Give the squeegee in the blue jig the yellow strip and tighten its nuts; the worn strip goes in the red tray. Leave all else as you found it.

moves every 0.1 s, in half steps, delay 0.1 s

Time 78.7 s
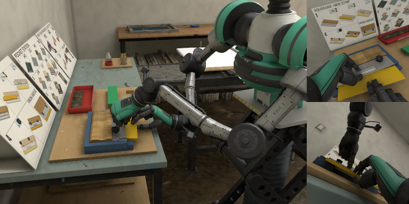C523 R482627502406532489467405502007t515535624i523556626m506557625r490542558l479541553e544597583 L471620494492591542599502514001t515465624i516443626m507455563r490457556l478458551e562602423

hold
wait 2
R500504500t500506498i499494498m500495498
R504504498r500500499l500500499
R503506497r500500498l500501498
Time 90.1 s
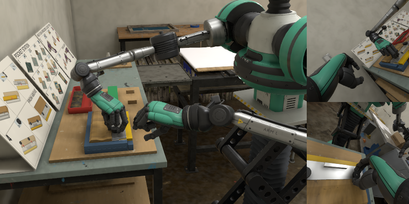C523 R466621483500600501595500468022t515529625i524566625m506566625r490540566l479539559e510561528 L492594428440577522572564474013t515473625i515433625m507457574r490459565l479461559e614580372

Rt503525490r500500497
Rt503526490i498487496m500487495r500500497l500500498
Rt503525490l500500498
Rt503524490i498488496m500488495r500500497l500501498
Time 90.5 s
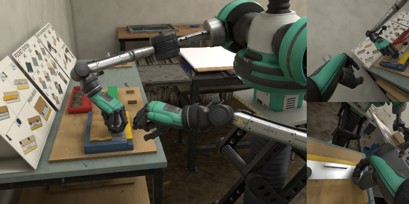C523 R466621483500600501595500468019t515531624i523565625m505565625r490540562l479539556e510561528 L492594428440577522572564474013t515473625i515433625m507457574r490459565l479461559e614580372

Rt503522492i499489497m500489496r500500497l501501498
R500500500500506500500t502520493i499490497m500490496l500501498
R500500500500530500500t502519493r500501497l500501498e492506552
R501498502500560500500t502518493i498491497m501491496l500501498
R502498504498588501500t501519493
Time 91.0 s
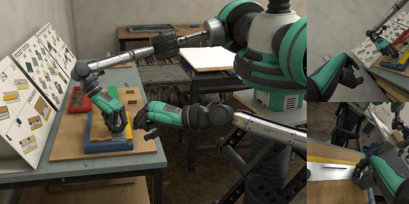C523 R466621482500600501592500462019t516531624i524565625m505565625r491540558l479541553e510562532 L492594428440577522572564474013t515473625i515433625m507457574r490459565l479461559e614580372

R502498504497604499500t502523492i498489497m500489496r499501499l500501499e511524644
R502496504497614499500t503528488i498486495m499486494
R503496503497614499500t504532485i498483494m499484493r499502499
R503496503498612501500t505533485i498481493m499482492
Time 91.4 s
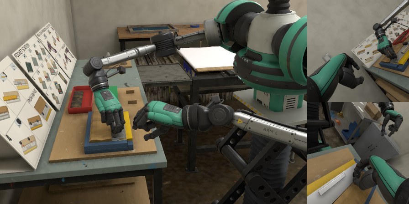C523 R466621483500600502549501413019t515532623i523565625m506566625r490541556l478542551e511566558 L492594428440577522572564474013t515473625i515433625m507457574r490459565l479461559e614580372

R503496501498608501500e528482588
R504496500498602501500t505531486i497482494
R504496500498596501500t504529488i496485495m501483493
R504496500498592501500t503525490i497487496m501485494e512500523
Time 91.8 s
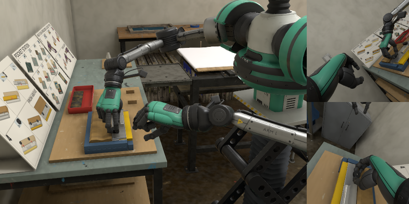C523 R466621483500600502477502403017t515533623i525564624m504565625r490543556l478542551e516564575 L492594428440577522572564474013t515473625i515433625m507457574r490459565l479461559e614580372

R502496499498592501500t503522492i497488496m501488496
R502496499500596500500t502519494i498490497m501489496
R502496499502604499500t502516495m501490497
R502498499503610501500t502514496i498492498m501491497
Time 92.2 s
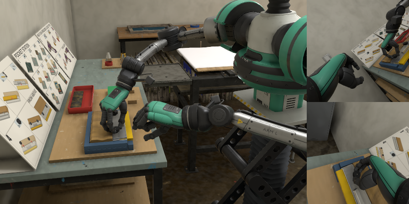C523 R466621483501600500424501435018t515532624i524565625m505566625r490543556l478542551e518565577 L492594428440577522572564474013t515473625i515433625m507457574r490459565l479461559e614580372

R502498499503614501500t502512496i498493498m500491497e477520427
R500498500503614501500t502510497m500492497
R500498500503614501500
R500498500503616501500t502512496i498492497m500491496e486522393
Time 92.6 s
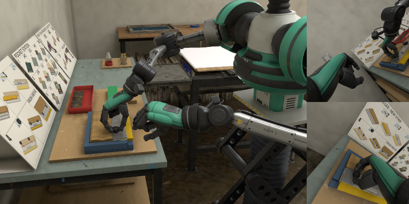C523 R466621482501600500400501506019t515532624i525565625m506566625r490543556l478542551e514569564 L492594428440577522572564474013t515473625i515433625m507457574r490459565l479461559e614580372

R498498501502616499500t502516495i498490497m500489496
R500498500502616499500t502518494e492492392
R502498499502614499500t504523491i497488496m499487495e486444399
R503498501504614498500t506524491i497488496m499486495e485414402
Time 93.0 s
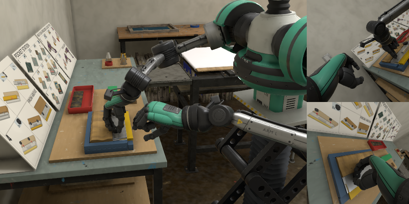C523 R466621482500600499434501575019t513531624i525564625m507566625r490543556l478542551e512573544 L492594428440577522572564474013t515473625i515433625m507457574r490459565l479461559e614580372

R501498502502616499500t508523491e497422403
R501498502502612499500t509523492e509448406
R501496502502598499500e518470416
R503496501499578498500t511522492i497491497e518486435
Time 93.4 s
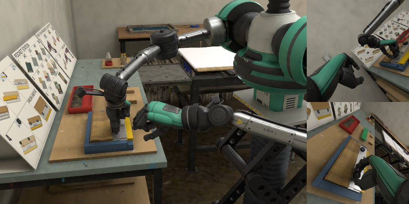C523 R466621482499600501504500600018t510531623i524563624m507566625r490543556l478542551e511558525 L492594428440577522572564474013t515473625i515433625m507457574r490459565l479461559e614580372

R505496498498546501500t510520493i498495498m499488495
R507496497498520501500t511517495i498496499m499489496
Rt511515495i499497499m499490496
Rm499488495
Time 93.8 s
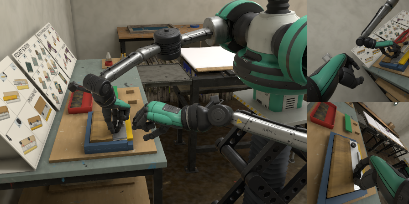C523 R465620482499600501539500592017t511531623i523561624m507567626r490543556l478542551e513557517 L492594428440577522572564474013t515473625i515433625m507457574r490459565l479461559e614580372

Rt510513496i499497499m499489496
Rt504506499i499498500m499495499
Rt499500500i499500500m499500500
Rt499499500i500501500m500501500
Rt499499500i500501500m500501500
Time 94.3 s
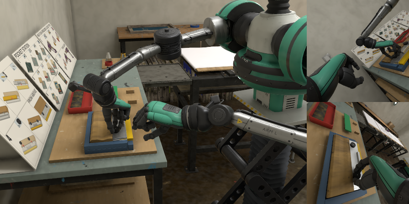C523 R466620482499600500540500592020t513530624i524562625m507568626r490543556l478542551e513557517 L492594428440577522572564474013t515473625i515433625m507457574r490459565l479461559e614580372

Rt500498500i500501500m500502500
Rt499497500i499502500m500503500
Rt501492500i499509500m500506499r500498503l500500502
Ri499510500m500504499r500498506l501498505
Rt502495500i499510499m499501499r500499504l501497505
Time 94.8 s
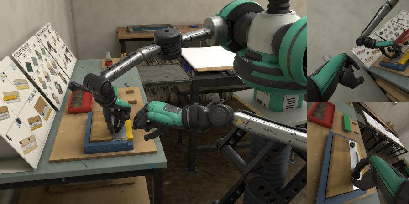C523 R466620482500600500540500592026t512527624i524566625m507571626r490543556l478542551e513557517 L492594428440577522572564474013t515473625i515433625m507457574r490459565l479461559e614580372

Ri500502500r500500503l501498505
R498496501500490500500t501499500r500500502l500500503
R501492502502474499500i501497501l500500502
R501482502500446500500r500500502l500500502
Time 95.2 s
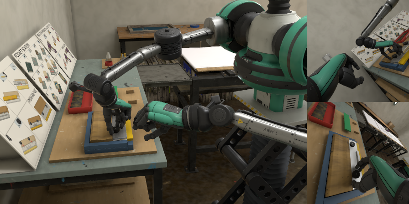C523 R466620481500600500538500592038t514521624i523575625m506573625r490541562l479540557e513556517 L492594428440577522572564474013t515473625i515433625m507457574r490459565l479461559e614580372

R502476504500420500500r500500502e476460565
R502472510500398500500r500500502e474448581
R503476516501388497500r500500502e480446589
R503480521499384498500e487450604
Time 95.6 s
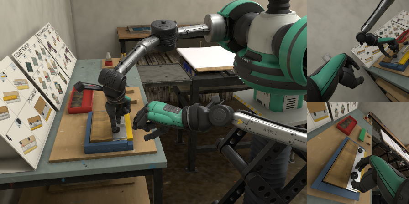C523 R466616482499600500499500600038t514521624i524573626m506573625r490541564l478539559e509550529 L492594428440577522572564474013t515473625i515433625m507457574r490459565l479461559e614580372

R502484523499384498500e495454609
R501490528499384498500e506462622
R498490531500384500500e516470626
R500496535498384501500e528482634
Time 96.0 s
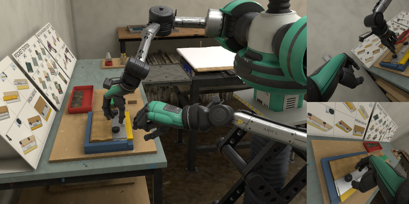C523 R466612487500600501421500561038t514521624i524573626m506573625r490541566l478539559e508540550 L492594428440577522572564474013t515473625i515433625m507457574r490459565l479461559e614580372

R498496536497382499500e540486631
R496498537497384499500
R496496535497386499500
R497498532497398499500e541494574
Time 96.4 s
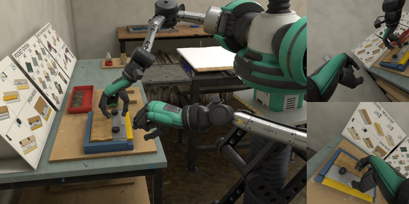C523 R465612494500600501401501485038t514521624i524573626m506573625r490541566l478539559e515537575 L492593428440577522572564474013t515473625i515433625m507457574r490459565l479461559e614580372

R492496527496414502500e530490548
R491498524496428502500
R492502521498432501500
R490500522500432500500
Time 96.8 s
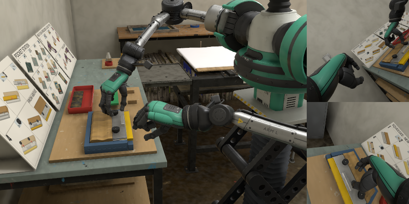C523 R465612499500600501425501433038t514521624i524573626m506573625r490541566l478539559e521537587 L492594428440577522572564474013t515473625i515433625m507457574r490459565l479461559e614579372

R490500522500430500500e501544508
R493502523499430498500e496550500
R494502527500420500500e487544486
R492498527498408501500e477528467
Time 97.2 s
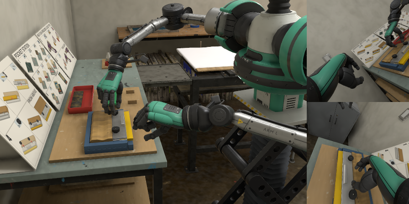C523 R463613504500600501470502405038t514521624i524573626m506573625r490541566l478539559e522544588 L492594428440577522572564474013t515473625i515433625m507457574r490459565l479461559e614580372

R493502529498396501500e464524444
R492504532500388500500e458522424
R492506532502382499500e456518404
R493510529502380499500e455514389
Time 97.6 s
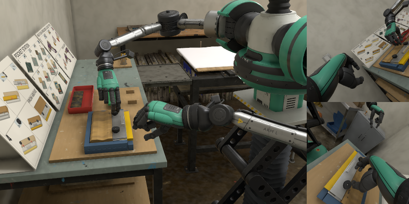C523 R462612509500600500528500404038t514521624i524573626m506573625r490541566l478539559e516549579 L492594428440577522572564474013t515473625i515433625m507457574r490459565l479461559e614580372

R495512524502382499500e464510383
R498518521503384501500e472510386
R500522515504398500500t501502500i500498500m500499500e486510403
R499526512504420500500t501513498i499492499m500494499r500500499l500500499e493510424
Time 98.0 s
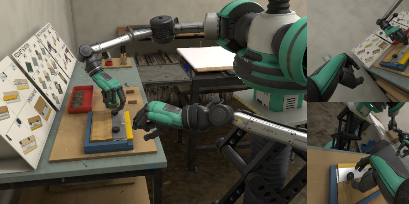C523 R461615515500600498593499462038t514521624i524573626m506573625r490541566l478539559e509552558 L492594428440577522572564474013t515473625i515433625m507457574r490459565l479461559e614580372

R497524508504448500500t500504500i500495500m500496500r500499500l500499500
R498520505505472502500t500503501i500495500m500496501
R499514503t500500501i500496500m500496501r500500501
R501506502t500502500m500495500l501500500
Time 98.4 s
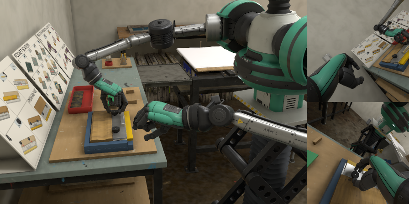C523 R461619517501600500600499502026t515527624i524567625m506569625r490540565l478539559e507554547 L492594428440577522572564474013t515473625i515433625m507457574r490459565l479461559e614580372

Rt501507498i499496499m500496498
R500500500500500500500t503525491i498488496m500489495r500500498l501501498
Rt504533486i498483494m499486493r500500497l501500497
R500498500
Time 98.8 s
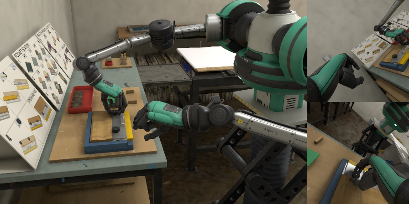C523 R461620517500600501600500503020t515529624i523565625m506565625r490540566l479539559e508554547 L492594428440577522572564474013t515473625i515433625m507457574r490459565l479461559e614580372

Rt503532487i498482494m499485494r500500497l500500497
Rt502531487m500485494r500500497
Rt502529488i497484494m500486494l500500498
R502496499t501525490i497486495m501488495r500500497l501501498
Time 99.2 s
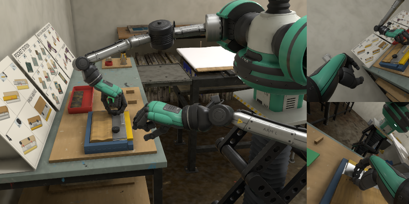C523 R461620517500600501600500503018t516531623i525563625m505564624r490540562l479539556e508554547 L492594428440577522572564474013t515473625i515433625m507457574r490459565l479461559e614580372

Rt501521492i497489496m500491496l501501498
Rt501518494i498490497m500492497r500501497l500501498
Rl500501498
Rr500501498
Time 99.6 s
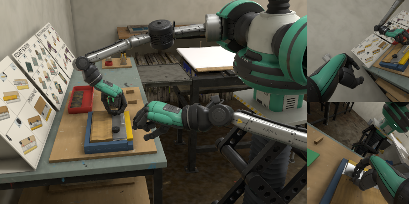C523 R461620517500600501600500503019t515530624i524563625m506564625r490540559l479540553e507554547 L492594428440577522572564474013t515473625i515433625m507457574r490459565l479461559e614580372

R500496500500504500500t501517494i498491497m500493497l500501499
R500496500500530500500t501518494i498490497m500492497r500501499
R500496500500560500500
R501496502500588500500t502520493i498489496m500490496r499501499
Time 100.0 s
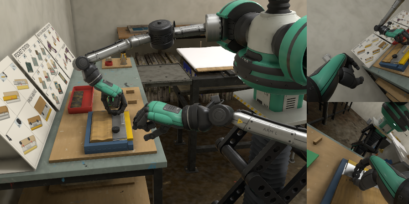C523 R461620517500600501600500496019t515530624i524564625m506565625r490541557l478541551e508554548 L492594428440577522572564474013t515473625i515433625m507457574r490459565l479461559e614580372

R501496502498606501500t502521493r499501499e519494608
R501496502498616501500
R503494501498620501500
R503494503498620501500e554484623
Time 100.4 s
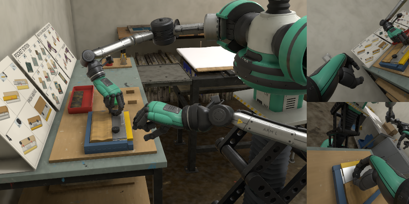C523 R461620517500600501575501434019t514530624i524563625m506565625r490542556l478542551e511554567 L492594428440577522572564474013t515473625i515433625m507457574r490459565l479461559e614580372

R503494503498618501500
R503494503498616501500
R503494501498612501500t504522493i498489497m499489496e555468574
R504494500498598501500
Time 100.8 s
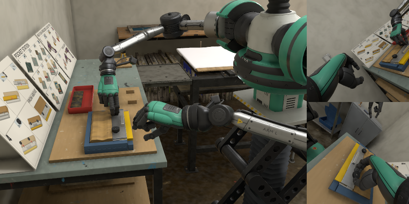C523 R461621517501600502504502400019t513530623i524563625m507565625r490542556l478542551e522551588 L492594428440577522572564474013t515473625i515433625m507457574r490459565l479461559e614580372

R504494500499582503500
R504494498499574503500t504520493
R504496498500570500500t504517494i499489496m500490495
R505496498500570500500t504515495i499490497m500491496
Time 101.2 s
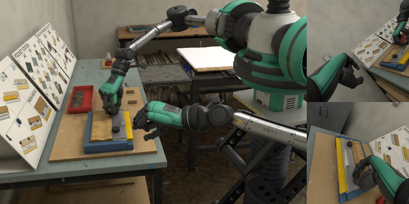C523 R461620517501600501451501413019t514531624i523564625m506566625r490542556l478542551e528545596 L492594428440577522572564474013t515473625i515433625m507457574r490459565l479461559e614580372

R505496498502572499500t504513496i499491497
R505496498502580499500t504514496m500491497
R505496498503592501500t505515495i498490497m500490496
R505496498503602501500t505517494i498489496m500489496
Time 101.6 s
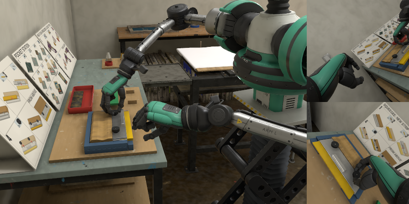C523 R461620517502600500411501454019t514531624i524564625m506566625r490542556l478542551e528544596 L492594428440577522572564474013t515473625i515433625m507457574r490459565l479461559e614580372

R505496498503610501500i498488496
R504498498504616500500t504518494i498487496m499487495e441504421
R503498497504618500500t503519493i498486495
R503496497504618500500
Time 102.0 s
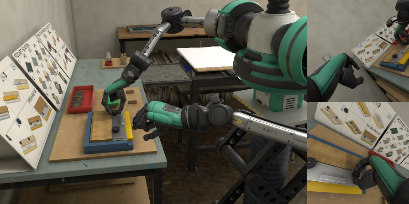C523 R461620517500600499403501526019t516532624i524565625m507566625r490542556l478542551e520546586 L492594428440577522572564474013t515473625i515433625m507457574r490459565l479461559e614580372

R501496497504618498500e456516404
R501496497504618498500
R501496497504618498500i497487496
R502496499504618498500e480520415
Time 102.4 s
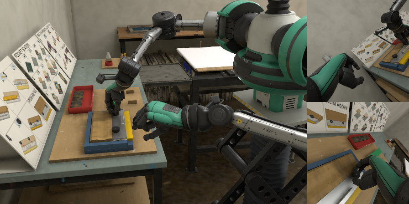C523 R461620517500600499452500588018t515531624i525564625m506566625r490542556l478542551e511550568 L492594428440577522572564474013t515473625i515433625m507457574r490459565l479461559e614580372

R502496499501618497500e483494418
R502496499502608499500e486478423
R504496498502574499500
R504494498502542499500t509518494i497490497m500489496e495492469
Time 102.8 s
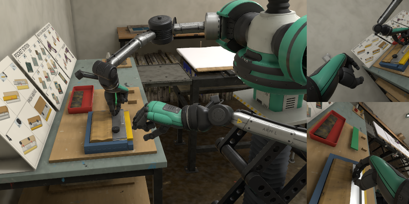C523 R461620517500600500528500596018t511531623i525562625m506566625r490542556l478542551e508550552 L492594428440577522572564474013t515473625i515433625m507457574r490459565l479461559e614580372

R505496498501524497500t511517495i497491497
R505496498500522500500t511516495i497492497m500490496e501486487
R505496498500520500500t512514496m500491496
R510500493501518497500t512513497i498493498e499470472
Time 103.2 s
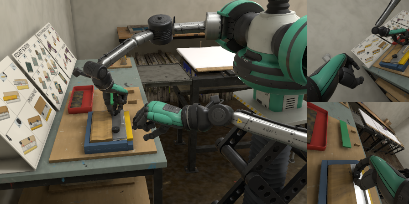C523 R461620517500600501550500587018t510531623i525562625m506566625r490542556l478542551e507549548 L492594428440577522572564474013t515473625i515433625m507457574r490459565l479461559e614580372

R511500495500520496500e501442452
R504496498499518498500t511514496m499492497e505436452
R503496501t511515496i496491497
R503496501500504500500
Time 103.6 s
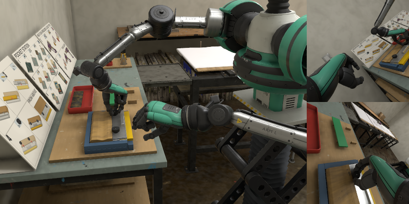C523 R461620516500600501559499581018t512531624i526563625m506565625r490542556l478542551e507540541 L492594428440577522572564474013t515473625i515433625m507457574r490459565l479461559e614580372

R504496500
hold
Rt508510497i498495498m500495498
Rt502503500i500499500m500498500
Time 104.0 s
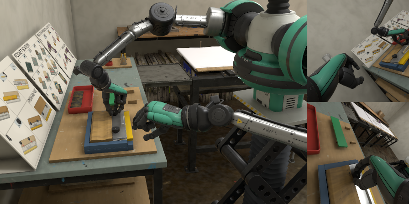C523 R461620516500600500561500579018t513530624i525562625m505565625r490542556l478542551e508539540 L492594428440577522572564474013t515473625i515433625m507457574r490459565l479461559e614580372

Rt500499500i500501500m500501500
Rt500499500i500502500m500501500
Rt500498500i499502500m500502500
Rt500498500i500502500m500503500
Rt501494500i500507500m500507500r500499502l500499502
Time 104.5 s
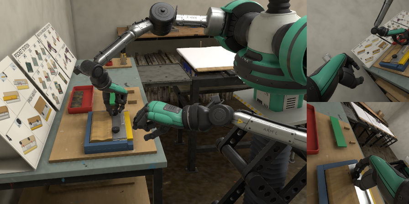C523 R461620516500600500561500579023t512528624i525565625m505566625r490542556l478542551e508539540 L492594428440577522572564474013t515473625i515433625m507457574r490459565l479461559e614580372

Rt502493500i499508500r500499504
Ri499506500m501503500l500498505
Ri499502500m501501500r500499506l500499503
R500498500t501498500i500502500m501502500
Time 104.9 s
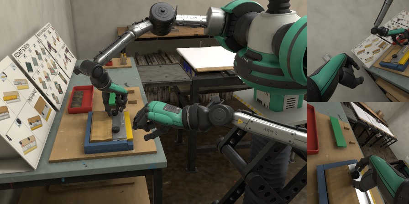C523 R461620516500600500561500579036t514522624i524572625m506573625r490541559l478541553e508539540 L492594428440577522572564474013t515473625i515433625m507457574r490459565l479461559e614580372

R500494500500496500500t501496500i500503500m500504500r500499505l501500502
R500486500500490500500i500503500r500500502
R502476504502478499500r500500502
R501468508504466498500l500500502
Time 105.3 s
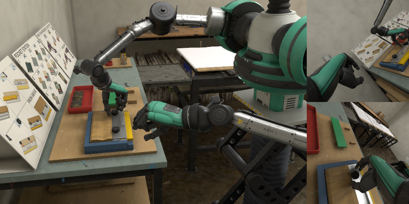C523 R461619516500600500559500581043t515518624i524576625m506576625r490540565l478539557e508538541 L492594428440577522572564474013t515473625i515433625m507457574r490459565l479461559e614580372

R503462516506450499500
R502460523508436499500
R500462530511426500500l501500501e512454547
R503466536514420498500e511470561
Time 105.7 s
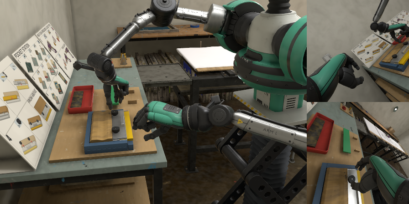C523 R461613519500600503536497593045t515517624i524576625m506577625r490540566l478539559e509530545 L492594428440577522572564474013t515473625i515433625m507457574r490459565l479461559e614580372

R504470540518420501500e515478574
R506472543519422505500e520480581
R509474546520428511500e525486587
R513476549522432515500e529502596
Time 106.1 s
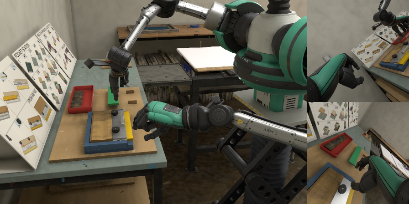C523 R462605528495599515476485596045t515517624i524577625m506577625r490540566l479539559e512524559 L492594428440577522572564474013t515473625i515433625m507457574r490459565l479461559e614580372

R514480551522436516500e534518603
R513480553522438521500e544532610
R513480553520438522500e559546620
R514482553520440522500e575556622
